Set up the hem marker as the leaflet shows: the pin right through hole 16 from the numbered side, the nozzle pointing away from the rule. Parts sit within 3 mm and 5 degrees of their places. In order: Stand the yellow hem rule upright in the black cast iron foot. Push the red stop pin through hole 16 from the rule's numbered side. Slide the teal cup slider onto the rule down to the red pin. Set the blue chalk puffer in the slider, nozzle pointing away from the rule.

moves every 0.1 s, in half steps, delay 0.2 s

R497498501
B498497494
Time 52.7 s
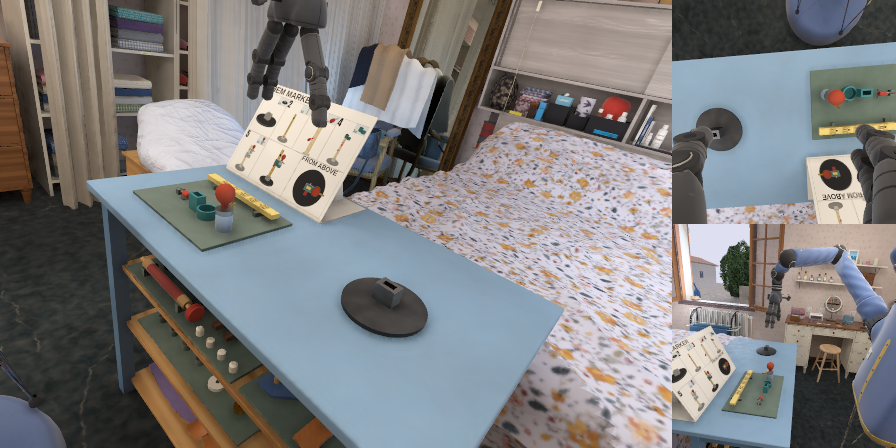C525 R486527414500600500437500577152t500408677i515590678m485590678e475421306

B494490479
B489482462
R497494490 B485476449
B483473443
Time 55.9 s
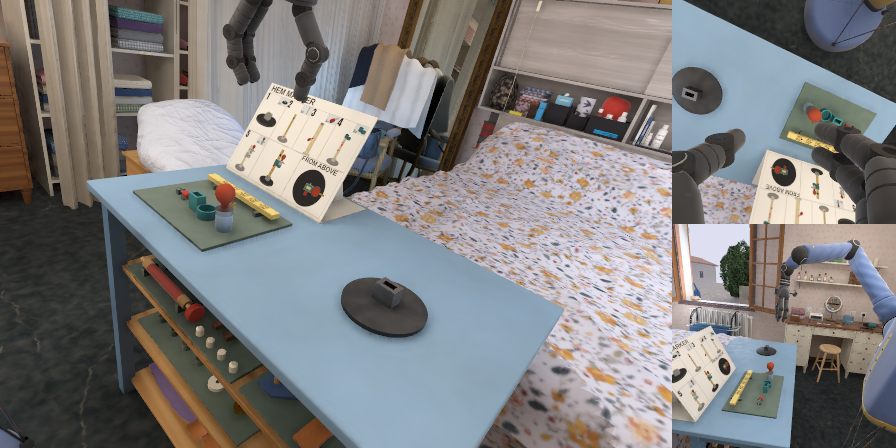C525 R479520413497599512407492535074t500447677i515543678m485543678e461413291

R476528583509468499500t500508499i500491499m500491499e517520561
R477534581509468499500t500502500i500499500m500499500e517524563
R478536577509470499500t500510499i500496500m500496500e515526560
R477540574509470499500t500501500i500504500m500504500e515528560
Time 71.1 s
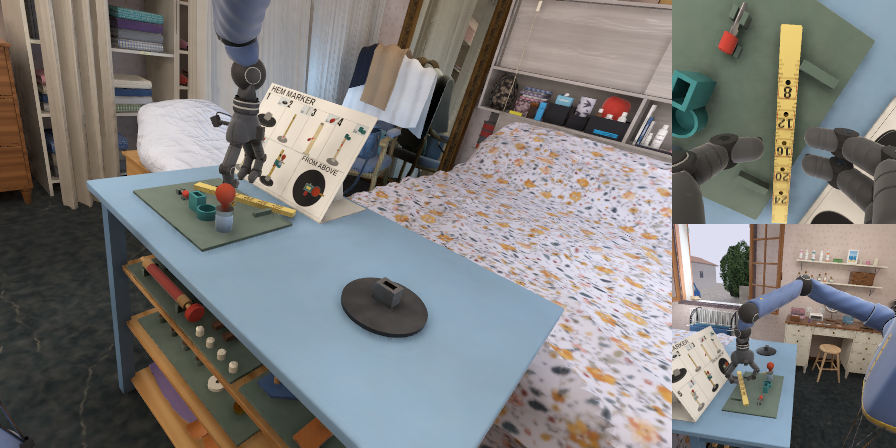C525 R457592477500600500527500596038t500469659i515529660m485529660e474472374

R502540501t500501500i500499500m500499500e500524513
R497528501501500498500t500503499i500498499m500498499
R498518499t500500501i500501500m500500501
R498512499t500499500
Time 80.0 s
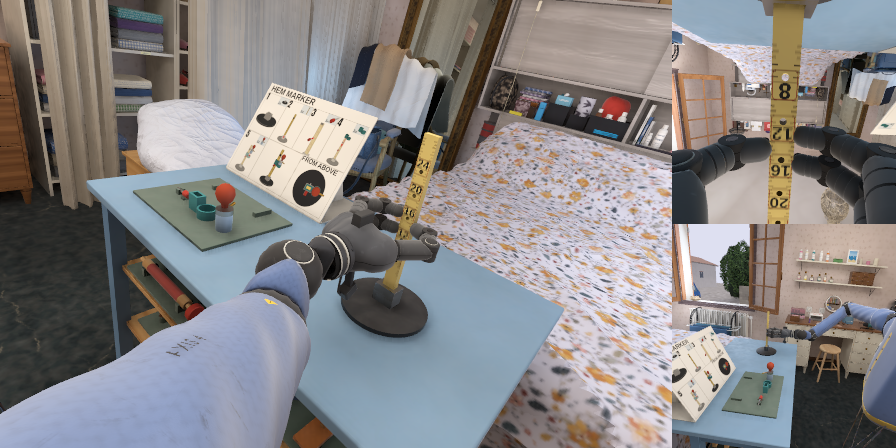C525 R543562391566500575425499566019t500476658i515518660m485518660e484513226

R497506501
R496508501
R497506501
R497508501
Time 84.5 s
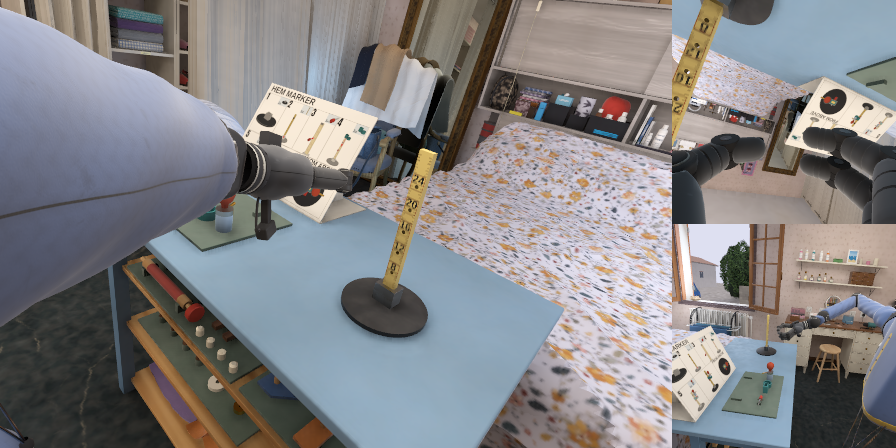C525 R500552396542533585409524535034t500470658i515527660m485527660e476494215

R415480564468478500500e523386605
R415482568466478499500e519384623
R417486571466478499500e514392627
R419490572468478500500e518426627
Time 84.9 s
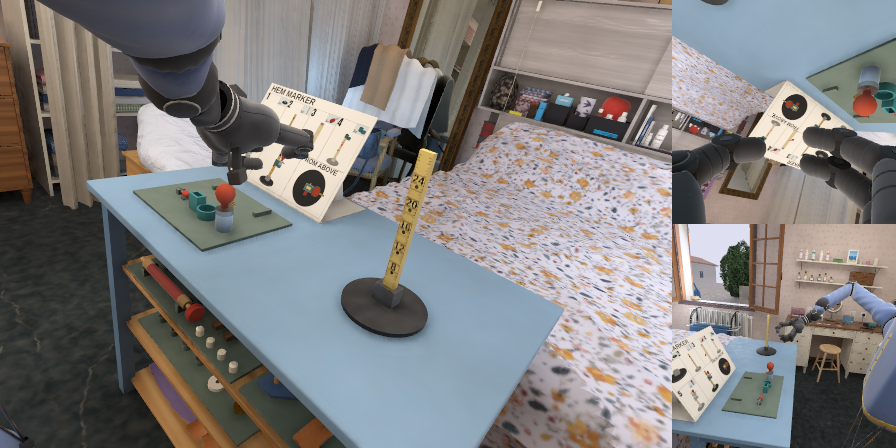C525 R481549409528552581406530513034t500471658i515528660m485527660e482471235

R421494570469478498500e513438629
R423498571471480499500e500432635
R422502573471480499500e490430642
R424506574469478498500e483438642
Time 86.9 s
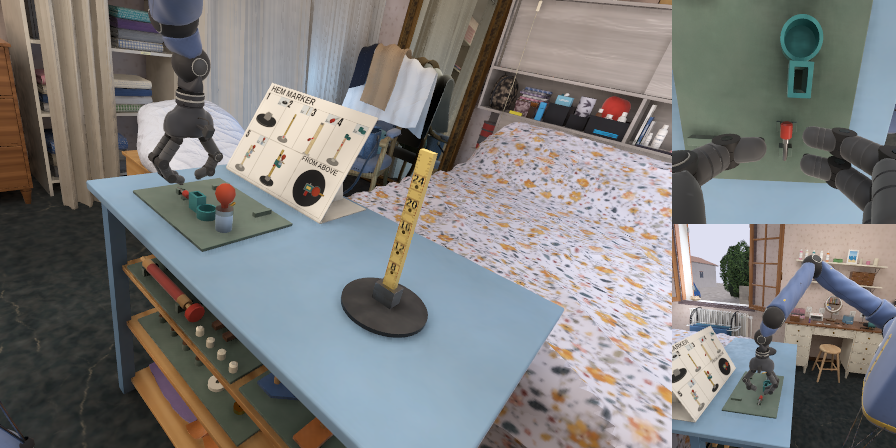C525 R428592468498600501432499427034t500471658i515528660m485528660e459446376

R496498499500498500500
hold
R496506499t500505500i500495499m500495500
R494520498
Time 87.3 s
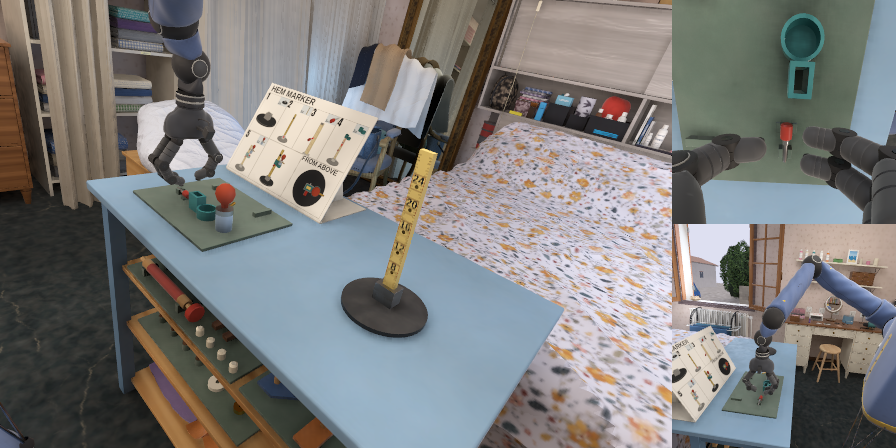C525 R428592467498600501432499426034t500471658i515528660m485528660e459447376

R493530496500498500500i500495499m500495500e499518515
R495532496t500503500i500496500m500496500
R496526499
R498518499t500499500i500499500m500499500
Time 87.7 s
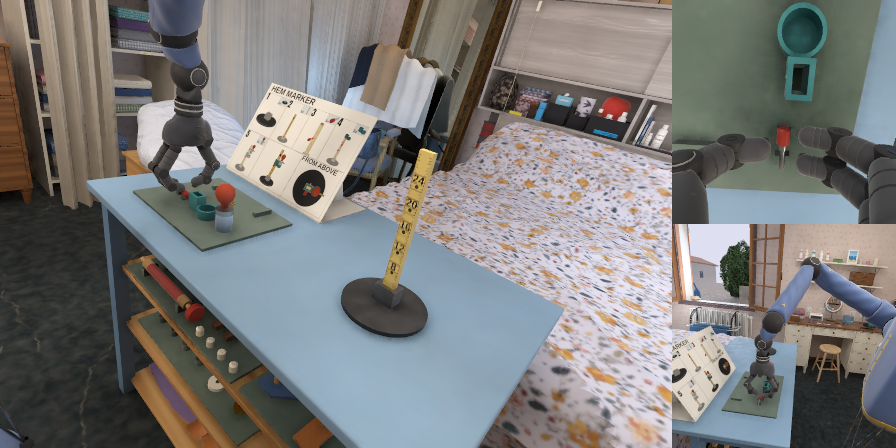C525 R427597467498600501433499426024t500476658i515523660m485523660e459449378

R498514499t500500501
R498510499t500499500i500499500m500499500
R498506499t500502500i500500501m500500501
R498502499
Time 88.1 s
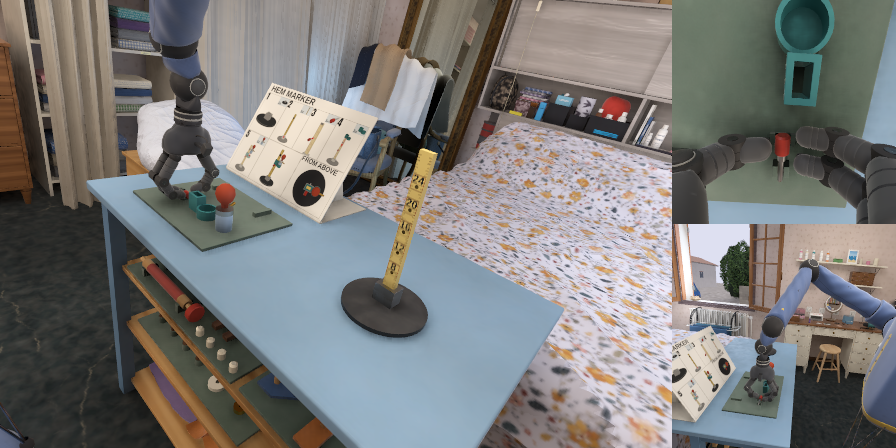C525 R427602467497600501433499426022t500476659i515521660m485521660e460452379

hold
Rt500504501i500495500m500494500
hold
Rt500503501i500494500m500494500
Rt500503501i500499499m500494499
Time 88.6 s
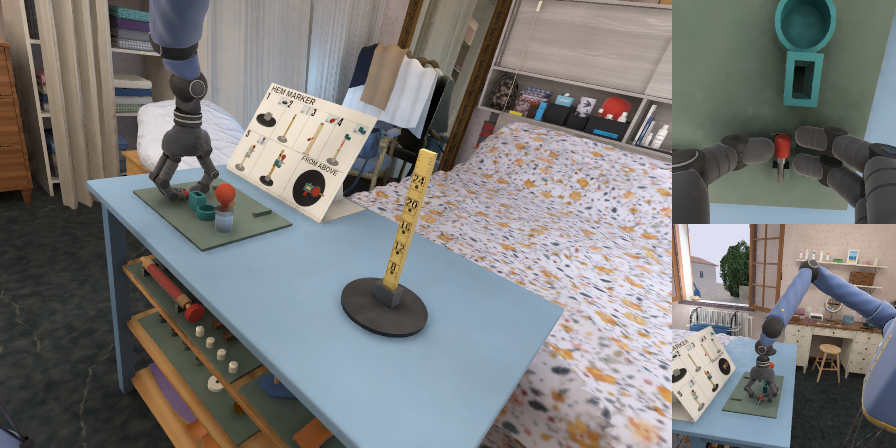C525 R427602467498600501433500426015t500481658i515519661m485517661e460453380

Rm500494500
Rt500498500m500494499
Rt500499500i500497498m500500499
Rt500501499i500495498m500499498
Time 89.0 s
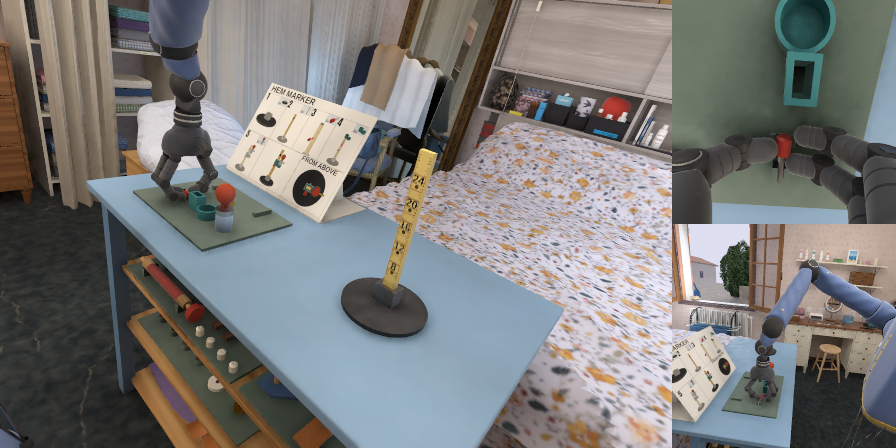C525 R427602467498600502433500426011t500482658i515519661m485512661e460453380

Rt500504499i500495498m500499498
Rm500498499
hold
hold
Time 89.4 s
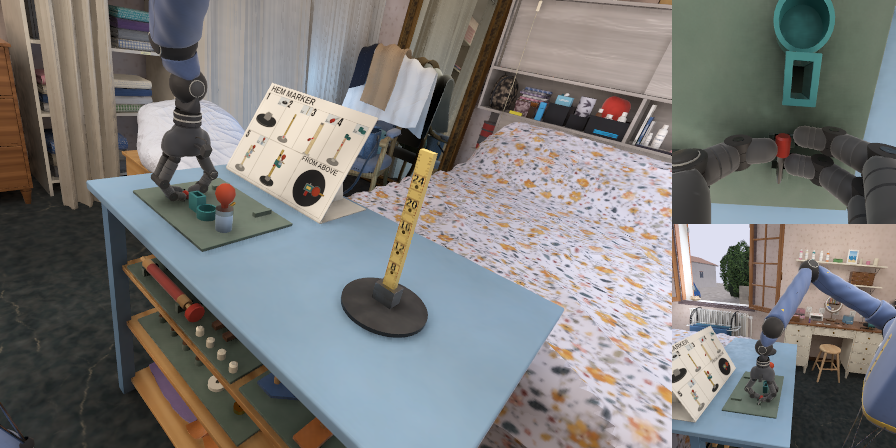C525 R427602467498600502433499426010t500482657i515519660m485511659e460453380

R500498500i500494498
hold
R500494500
R499490502
R497482501
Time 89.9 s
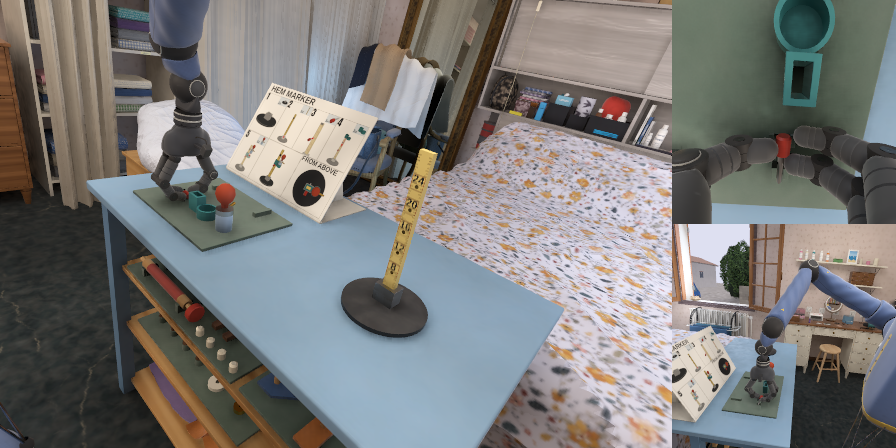C525 R427602467497600501433499426010t500483658i515519661m485511659e460453380

R498472499t500503499i500495498m500498500
R498464499t500503499
R498460499m500497499
R498466499t500504499m500496499
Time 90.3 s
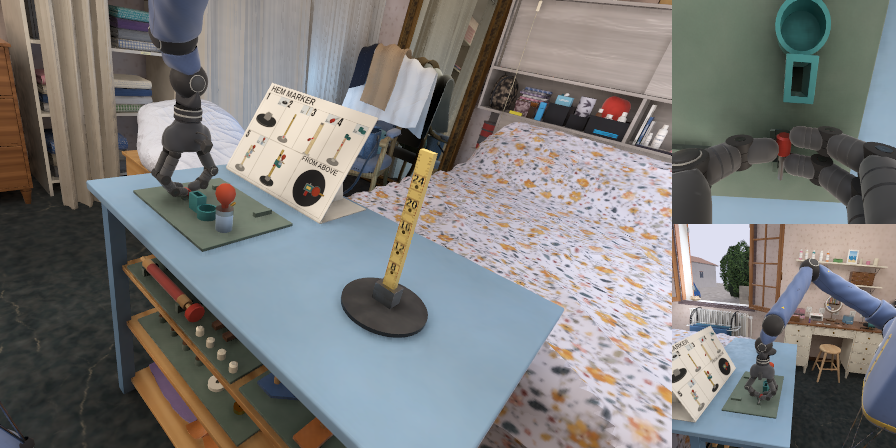C525 R427599467498600502433500426007t500483658i515515659m485511659e460451378

R498482499i500497499
R497494501498500499500t500504498
R497498501
hold
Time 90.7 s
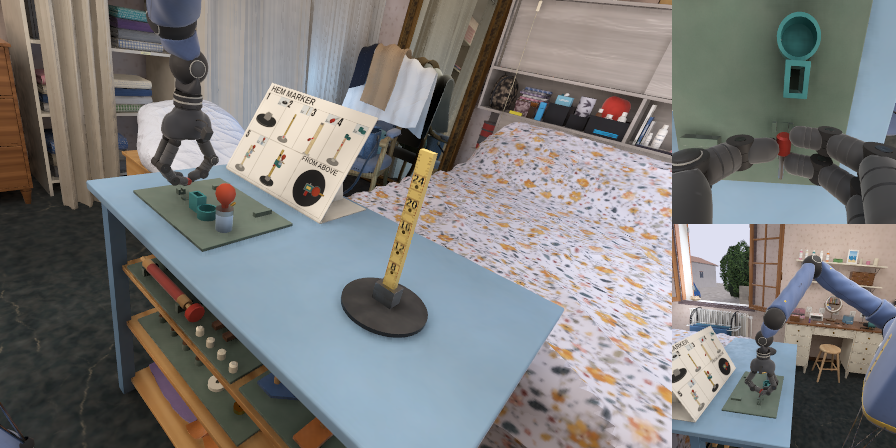C525 R427592467498600502433500426007t500483659i515515660m485511660e459447376

hold
hold
R499498497
hold
hold
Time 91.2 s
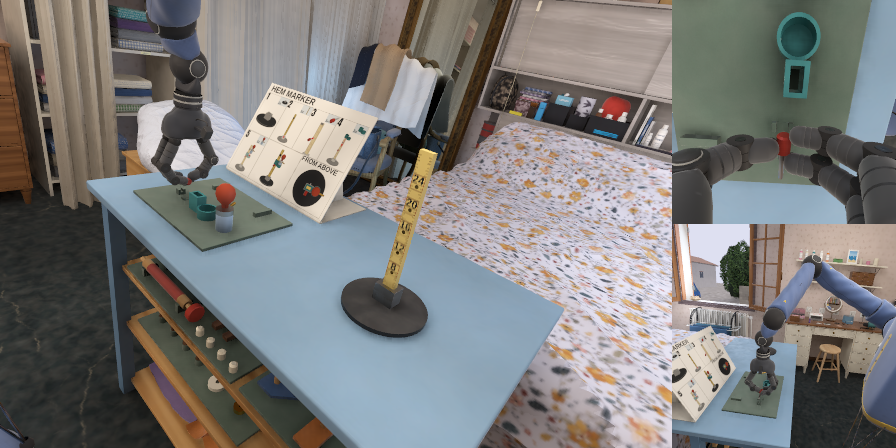C525 R427592467498600501433499426007t500483659i515514660m485511661e458447377

hold
R497510501504500501500
R499520502507498504500e523520489
R502524501508498507500e530526485
R501522503508500507500e531528483
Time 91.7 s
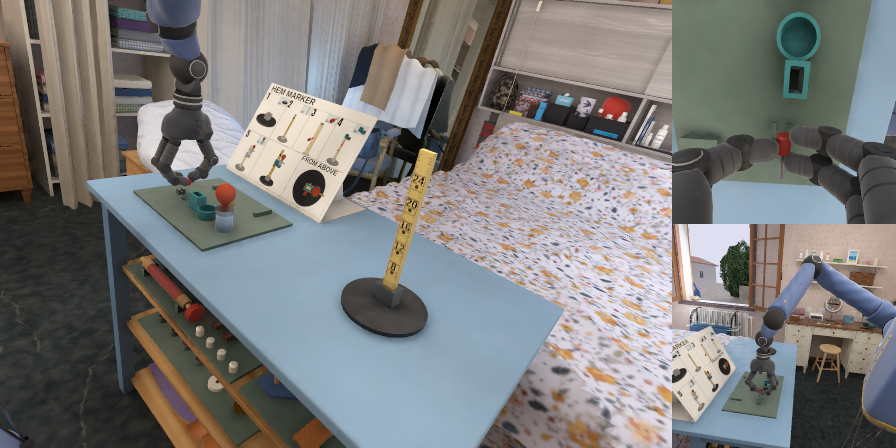C525 R427593467497600502433500426007t500483659i515514660m485511661e459448376

R500522500506500506500e525526489
R500518500e514520496
R500510500e508514501
R497508501t500503498m500497498
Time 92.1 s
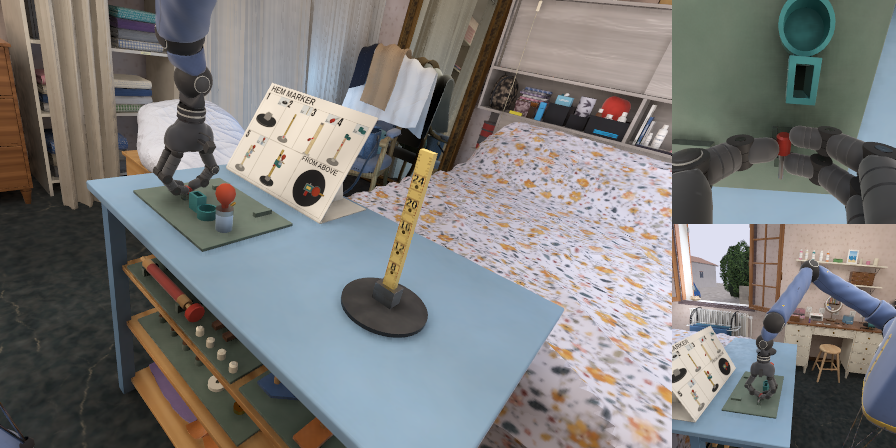C525 R427599467492599507434500425007t500483659i515514660m485511661e465452374

R497504501t500501500i500499500m500499500
Rt500499500i500501500m500501500
Rt500497500i500503500m500502500
Rt500496500i500504500m500504500
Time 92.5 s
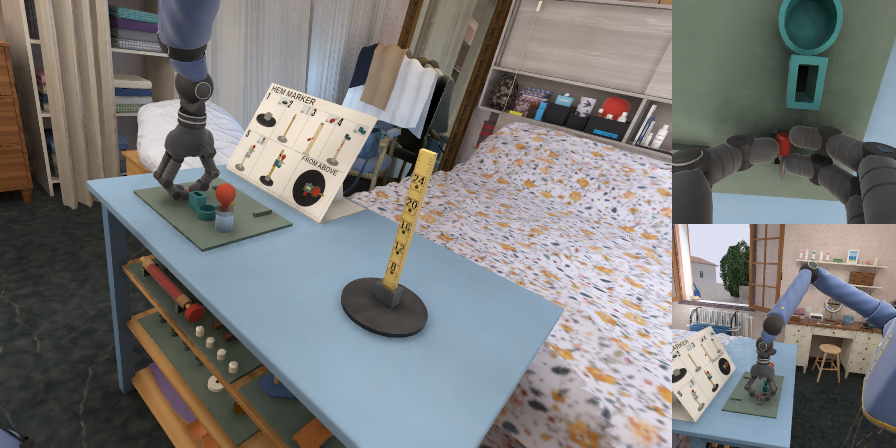C525 R427601467492599508434500425007t500484658i515514660m485511661e466454374

Rt500494500i500506500m500509500
Rt500496500i500504500
Rt500498500
hold
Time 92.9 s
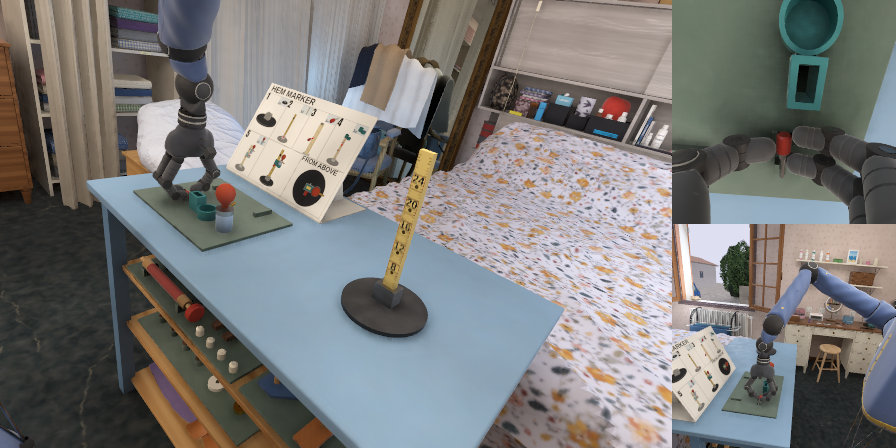C525 R427601467492599508434500425015t500479659i515518660m485515661e466454374

Rm500501499
hold
R498500499498500495500
R498502499492502491500
R496504501491502490500
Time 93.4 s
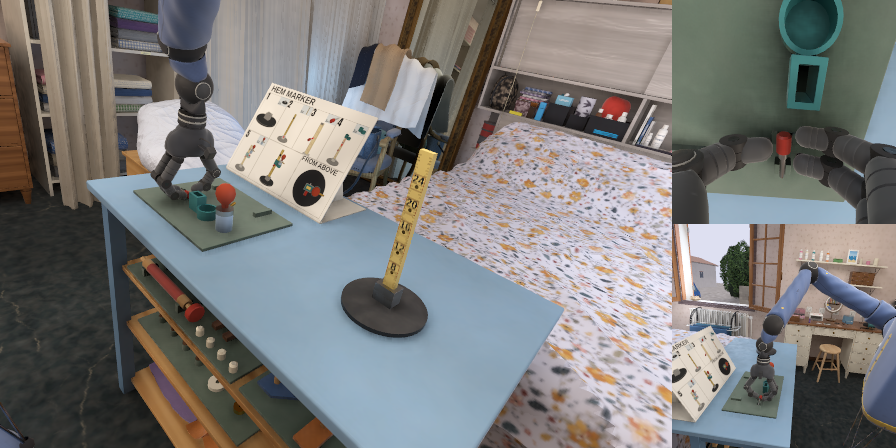C525 R427601467492599508434500425021t500477659i515521660m485521660e466454374

R496504501494502494500
hold
R500500500499500497500i500501501
hold
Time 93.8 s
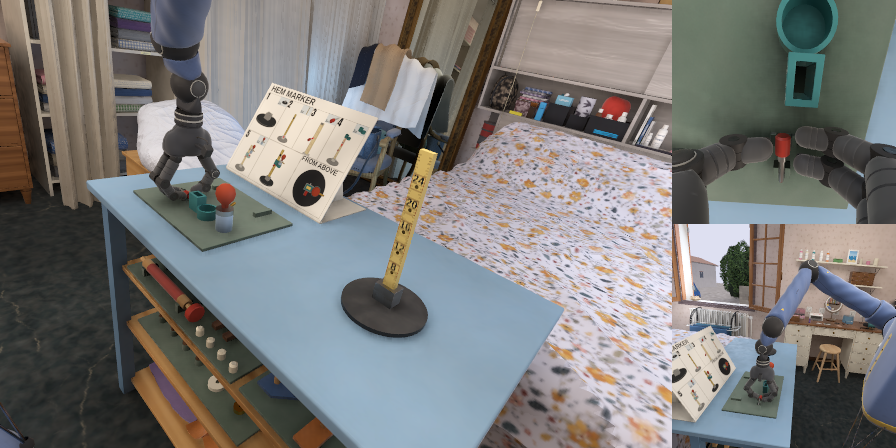C525 R427602467497600503433500426020t500477658i515520659m485521660e461453379

hold
Rt500505500i500496501m500495500
R500502500500502500500
hold
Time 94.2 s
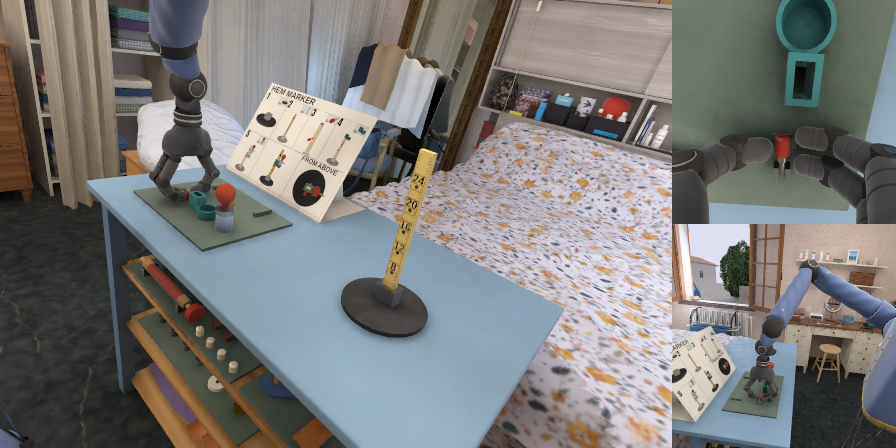C525 R427602467499600502433500426020t500478658i515520659m485521660e460453380

Rt500503500i500496501m500495500
R497496501i500496501m500495500
R497492501t500503501i500496501m500495500
R498488499t500499500i500500501m500499500
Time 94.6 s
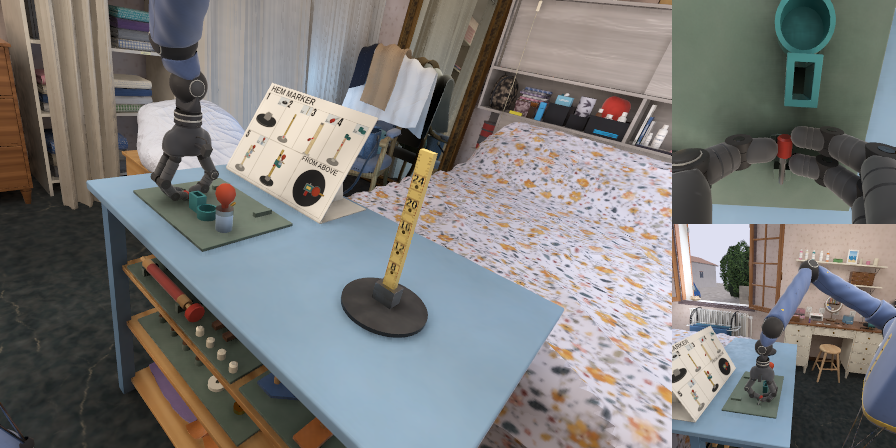C525 R428602467499600502432500427010t500483658i515516659m485516660e460453380

R498484499t500501499i500499499m500499499
R500476500t500503498i500498498m500498498
R500468500t500504498i500497498m500497498
R498464499t500505498i500496498m500496498
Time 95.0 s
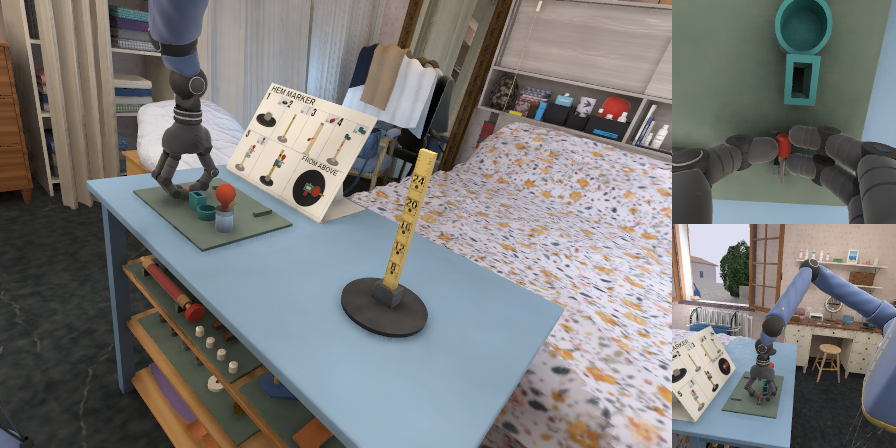C525 R427600467498600502432500427008t500483659i515514661m485513660e460452379

R498466499t500504498
R497478501m500497499
hold
R497498501
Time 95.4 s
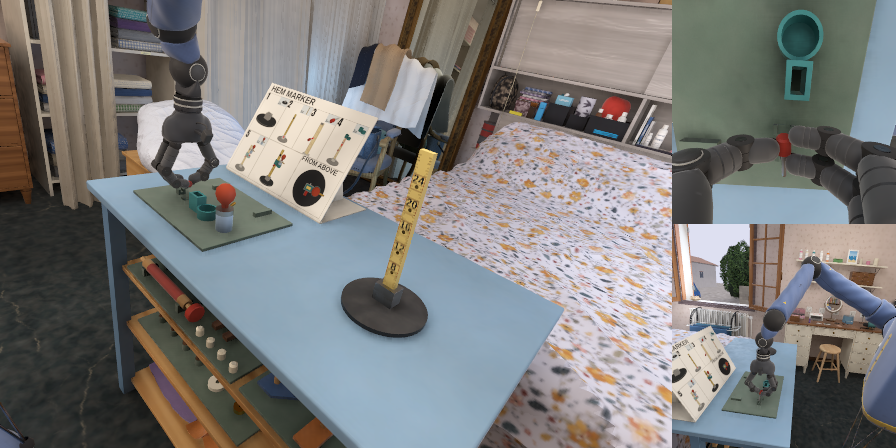C525 R428593467499600502432501427006t500484658i515514660m485512660e459447376

R498498499
Rt500503499i500497499m500498500
R498504499502500505500e511508493
R500512500506502508500m500498499
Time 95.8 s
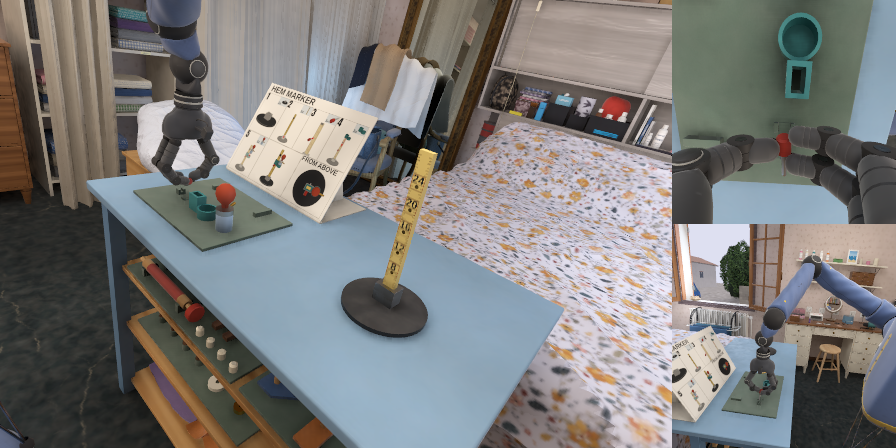C525 R428593467498600502432500427006t500484658i515514660m485512660e459447376

R503516499508504509500i500496498
R501516498509504510500
R499516497509504511500
R501514498507504511500
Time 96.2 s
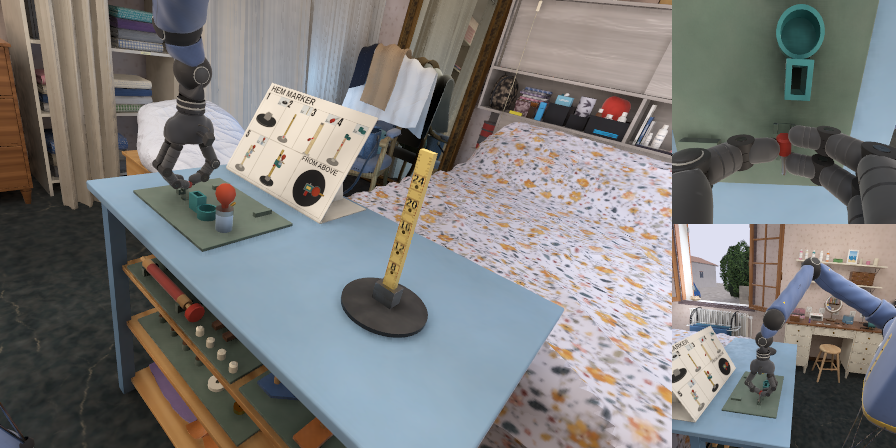C525 R428595467494600505431500428006t500484659i515514660m485512660e463450373

R500514500506504508500
R497514501504502506500
R497512501t500503498
R500510500t500502498i500497498
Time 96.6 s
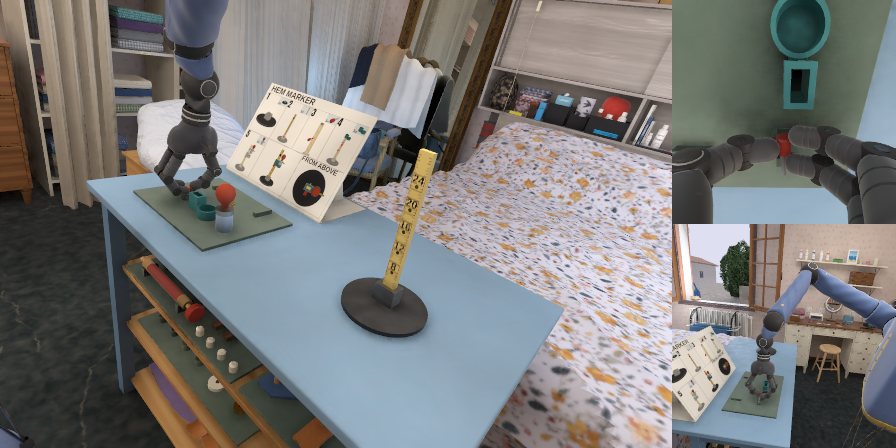C525 R428599467486598511429498430006t500484659i515514660m485512660e471457368

R498506499t500501500i500499500m500499500
Rt500499500i500501500m500501500
Rt500498500i500502500m500503500
Rt500496500i500504500m500504500
